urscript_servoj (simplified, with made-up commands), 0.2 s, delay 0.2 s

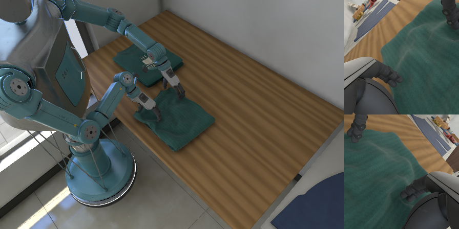R joints 30 0 -63 87 -13 -101 90, 412 -6 849, -1 1 -100, 85 -53 -2, 95, tips 15 -9 124, 21 98 125, 4 103 125. L joints 50 32 -69 80 53 -43 3, 521 126 848, -1 1 -100, -74 67 1, 92, tips 15 6 124, 21 -101 125, 4 -102 125. Torso joints 393. Base. Camera 579 -783 1888, -5 59 -80, 100 0 -6
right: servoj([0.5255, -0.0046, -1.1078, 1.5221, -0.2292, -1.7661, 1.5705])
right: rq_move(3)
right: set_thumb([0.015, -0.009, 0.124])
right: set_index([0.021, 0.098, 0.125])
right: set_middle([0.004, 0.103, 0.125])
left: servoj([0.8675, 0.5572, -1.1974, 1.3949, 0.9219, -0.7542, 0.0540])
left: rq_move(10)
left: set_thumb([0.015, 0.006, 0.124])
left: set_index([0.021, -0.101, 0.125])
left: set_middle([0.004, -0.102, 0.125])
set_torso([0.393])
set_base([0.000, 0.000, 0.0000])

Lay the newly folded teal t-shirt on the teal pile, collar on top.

right: servoj([0.5176, -0.0125, -1.1539, 1.5507, -0.2605, -1.7761, 1.5568])
right: rq_move(97)
right: set_thumb([0.015, 0.011, 0.124])
right: set_index([0.021, 0.082, 0.125])
right: set_middle([0.004, 0.083, 0.125])
left: servoj([0.8376, 0.6131, -1.1826, 1.4790, 0.8831, -0.7516, 0.1049])
left: rq_move(101)
left: set_thumb([0.015, -0.009, 0.124])
left: set_index([0.021, -0.082, 0.126])
left: set_middle([0.004, -0.082, 0.125])
